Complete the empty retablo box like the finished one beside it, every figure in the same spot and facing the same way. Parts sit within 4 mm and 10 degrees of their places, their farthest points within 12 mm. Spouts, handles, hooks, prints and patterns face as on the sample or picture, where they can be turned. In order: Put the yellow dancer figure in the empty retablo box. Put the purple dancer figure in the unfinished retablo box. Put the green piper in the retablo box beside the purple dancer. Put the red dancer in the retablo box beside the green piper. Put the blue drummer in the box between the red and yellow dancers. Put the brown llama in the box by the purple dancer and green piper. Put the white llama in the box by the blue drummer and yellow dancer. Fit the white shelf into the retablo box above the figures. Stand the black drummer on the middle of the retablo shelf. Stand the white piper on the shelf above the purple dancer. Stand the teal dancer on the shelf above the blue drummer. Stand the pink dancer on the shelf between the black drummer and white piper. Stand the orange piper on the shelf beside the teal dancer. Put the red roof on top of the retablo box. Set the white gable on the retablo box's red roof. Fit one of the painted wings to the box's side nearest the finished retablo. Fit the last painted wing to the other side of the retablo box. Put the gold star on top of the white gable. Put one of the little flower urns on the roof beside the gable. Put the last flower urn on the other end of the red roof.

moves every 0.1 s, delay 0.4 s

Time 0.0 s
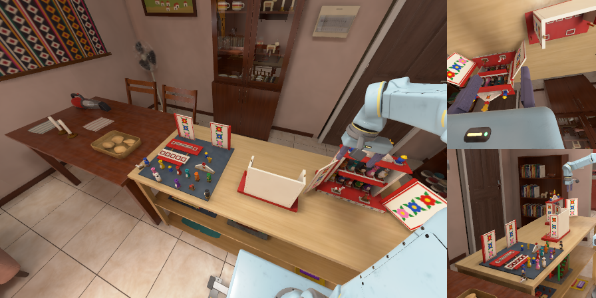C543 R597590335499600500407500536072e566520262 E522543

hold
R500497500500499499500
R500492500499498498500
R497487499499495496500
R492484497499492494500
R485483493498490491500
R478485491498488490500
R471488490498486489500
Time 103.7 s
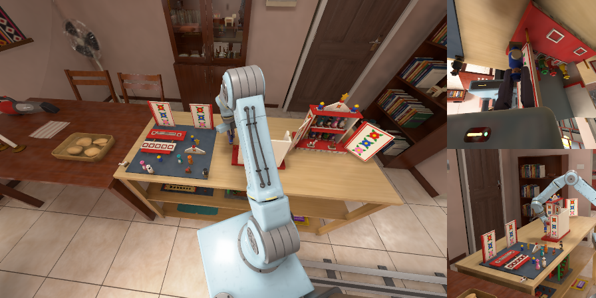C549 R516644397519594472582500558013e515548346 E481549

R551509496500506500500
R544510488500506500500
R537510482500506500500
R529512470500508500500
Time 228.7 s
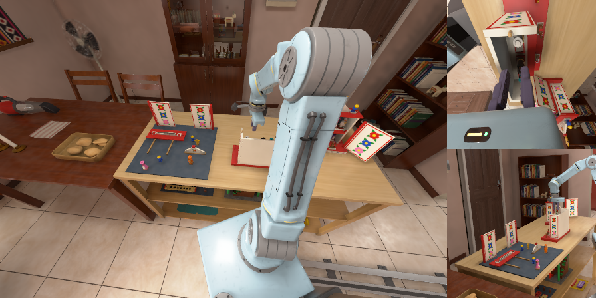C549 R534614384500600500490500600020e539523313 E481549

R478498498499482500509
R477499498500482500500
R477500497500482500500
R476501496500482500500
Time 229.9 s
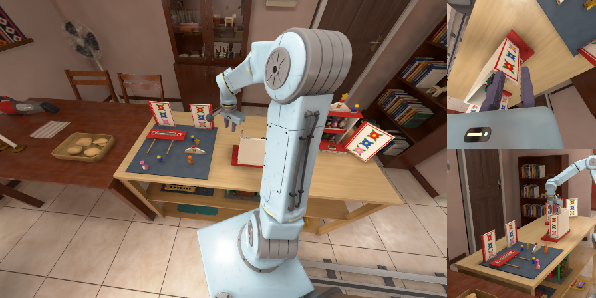C549 R504613380500600499421501562029e533524314 E481549

R479505496500487500500
R475506496500484500500
R474506496500483500500
R473507495500482500500
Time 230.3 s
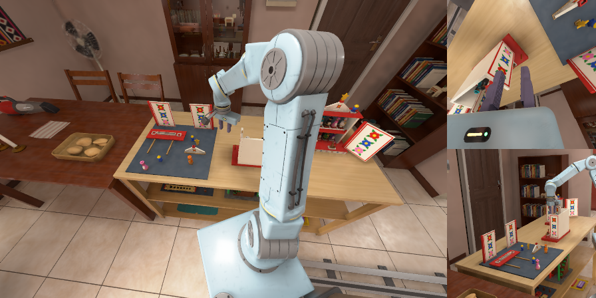C549 R498614379500600499414501550029e532524315 E481549

R472508495500482500500
R471508495500482500500
R473507495500483500500
R484504497500490501500
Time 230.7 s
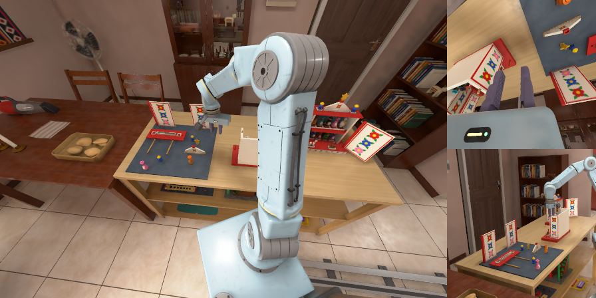C549 R487617377501600499404501528029e528526318 E481549

R495502499
hold
R500500500500500500500
R498500500500498500500
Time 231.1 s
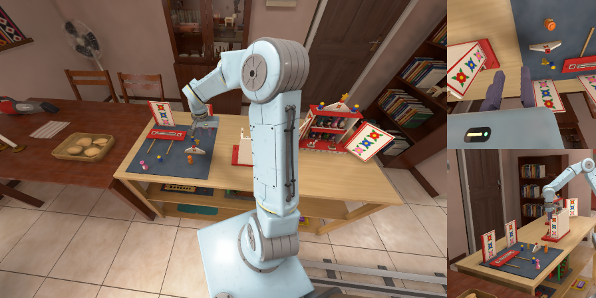C549 R476620374501600499400501502029e524528322 E481549

R488504498500492500500
R477508496500486500500
R473509496500484500500
R476508496500486500500e491509512
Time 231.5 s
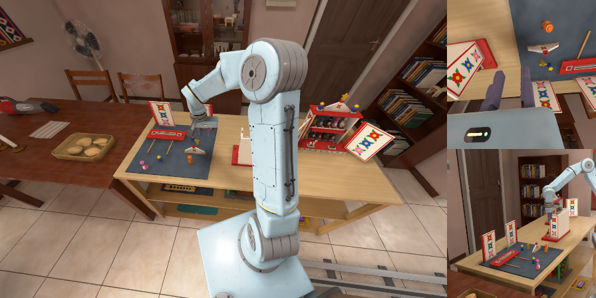C549 R475620374500600499400500501029e524529323 E481549

R481506497500489500500e494507510
R486505498500491500500
R487504498500492500500
R487505498500492500500
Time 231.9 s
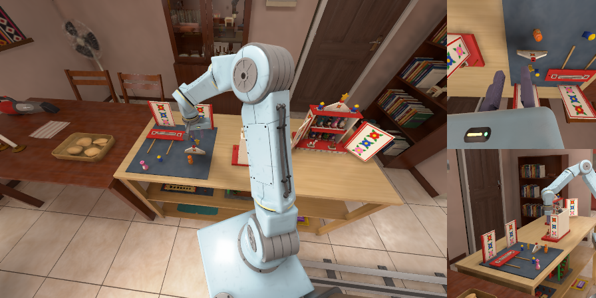C549 R466624373500600499402500481029e520531326 E481549

R481507497500489500500
R475509495500486500500
R471511495500484500500
R469512494500482500500
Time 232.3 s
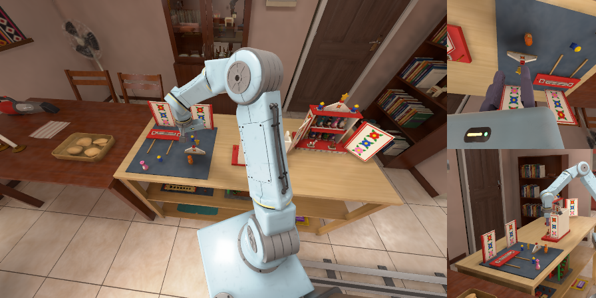C549 R459626372501600499405500468029e517534330 E481549

R467513493500482500500
R466514493500482501500
R466515493500482501500
R467515493500483500500
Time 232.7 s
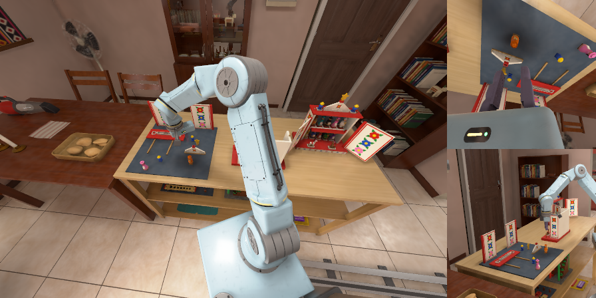C549 R448630370501600499415500447029e511539334 E481549

R470513492500485500500
R474511493500487500500
R481509496501491500500
R486507497501494501500e492510504
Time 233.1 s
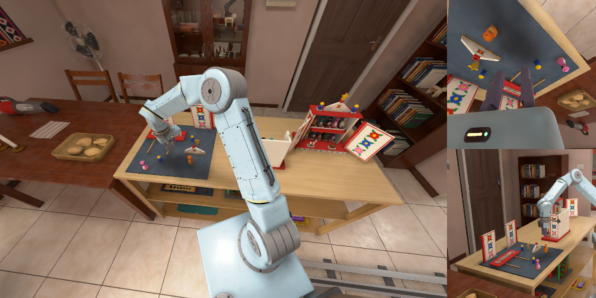C549 R433636366501600499433499426029e501546338 E481549

R487506496500493501500
R483508496500491500500
R475512494500489500500
R469516494500486500500
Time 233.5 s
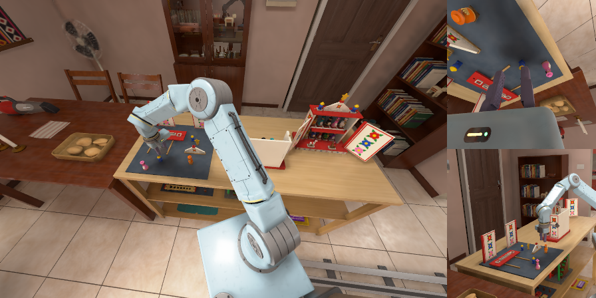C549 R423641364501600499447500416029e493553340 E481549

R466519493500483500500
R466520494500483500500
R470519495500485500500
R475517498500488500500
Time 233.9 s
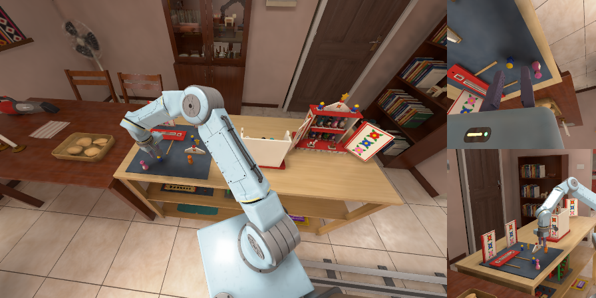C549 R414645361501600499460499408029e487558341 E481549

R483512499500492501500
R491508500500495501500
R496504500500497500500
hold
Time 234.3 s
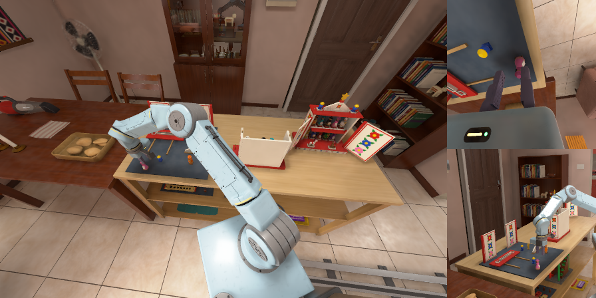C549 R400653359501600499484499401029e475570341 E481549

hold
hold
R500500500
hold
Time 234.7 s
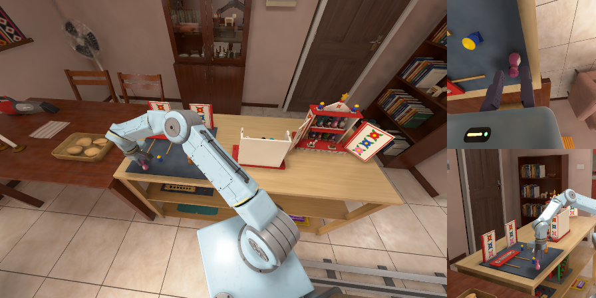C549 R396657359501600499491499400029e470576340 E481549

hold
R497501502500502500500
R495502504500504500500
R492505505500505500500
R490508507500506500500
R493511505500504500500
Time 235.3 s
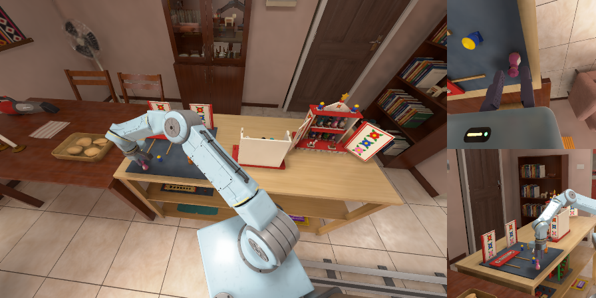C549 R396657359501600499490499400029e470576340 E481549

R498513503
R500510502
R500508502
R500505501
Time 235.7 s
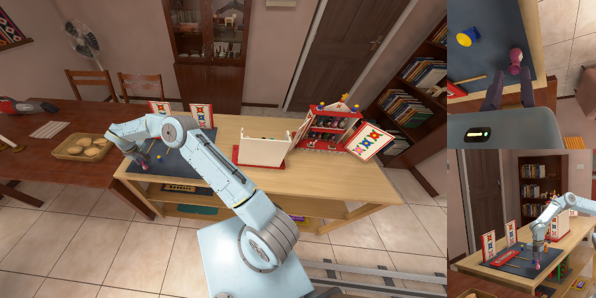C549 R393659361501600499482499402029e467581340 E481549

hold
R500500500500500500471
hold
hold
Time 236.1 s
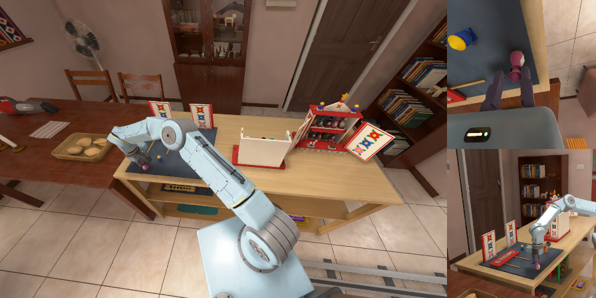C549 R392664362501600499482499402029e466584340 E481549

hold
hold
R500501500
R500500500
